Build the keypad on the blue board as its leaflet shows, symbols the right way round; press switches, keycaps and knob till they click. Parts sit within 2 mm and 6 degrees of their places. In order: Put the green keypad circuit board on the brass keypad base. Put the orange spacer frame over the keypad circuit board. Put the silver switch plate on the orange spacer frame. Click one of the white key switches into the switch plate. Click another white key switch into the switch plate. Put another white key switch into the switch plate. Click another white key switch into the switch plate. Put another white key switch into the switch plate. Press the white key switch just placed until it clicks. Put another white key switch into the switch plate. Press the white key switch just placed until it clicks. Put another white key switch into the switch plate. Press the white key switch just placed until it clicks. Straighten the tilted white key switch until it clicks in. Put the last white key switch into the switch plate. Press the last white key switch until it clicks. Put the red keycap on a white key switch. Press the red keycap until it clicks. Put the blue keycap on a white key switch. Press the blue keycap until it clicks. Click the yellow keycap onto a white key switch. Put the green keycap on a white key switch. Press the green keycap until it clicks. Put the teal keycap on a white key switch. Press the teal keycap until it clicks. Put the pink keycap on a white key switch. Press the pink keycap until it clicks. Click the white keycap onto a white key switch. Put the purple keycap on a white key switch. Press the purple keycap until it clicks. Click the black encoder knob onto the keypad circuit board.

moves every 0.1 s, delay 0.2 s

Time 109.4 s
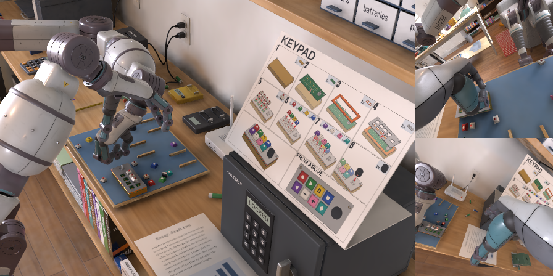C535 R456672501500600500592500540119t521486652i530630654m506630655e375692428 L429738559500600500573500568000t524453633i527430635m509445589e404687670

L454508541500491502500m500501502e469505557
L458509537500492502500e469505550
L465509532500493501500e471505541
L475508522500495501500e478505529
L485506513e487504517
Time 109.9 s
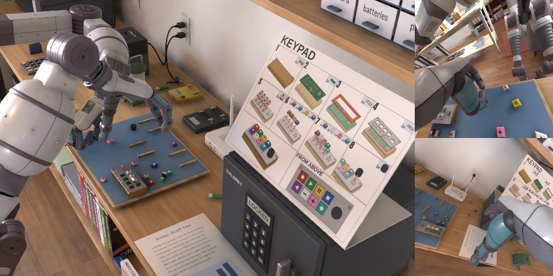C535 R456671501500600500592500540119t521486652i530630654m506630655e375692428 L405741580501600500561499579000t524454633i527430635m509446593e389689701

L493503506500499501500e494501507
hold
hold
hold
L500500501
L499500502
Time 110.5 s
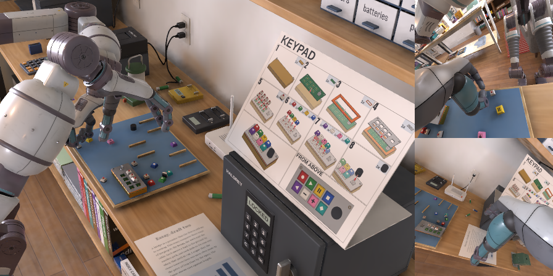C535 R456672501500600500592500540119t521486652i530630654m506630655e375692428 L400743586500600500558500581000t524454633i527430635m509446593e382690710

L497500504
L495501505500499500500
L495503506
L496504506
L497505504
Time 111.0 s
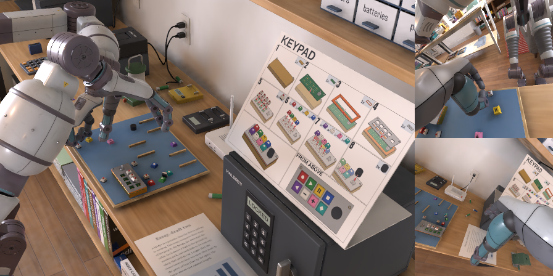C535 R456672501500600500592500540119t521486652i530630654m506630655e375692428 L398743587500600500557500582000t524454633i527430635m509446593e381690712

L498507502
L499507501
L500506500
L500505500
L500504500
